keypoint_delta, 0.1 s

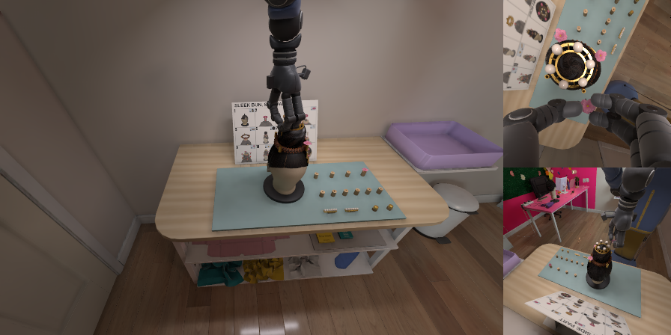R 96 314 549, 6 99 -9, 41 -10 -91, 10, tips 0 -18 159, 15 14 160, -15 14 160. Base. Camera 658, 0 66 75, 100 0 0

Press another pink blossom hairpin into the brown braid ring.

R498520500503500492495502510t500506496i500495498m500496498 B500500500
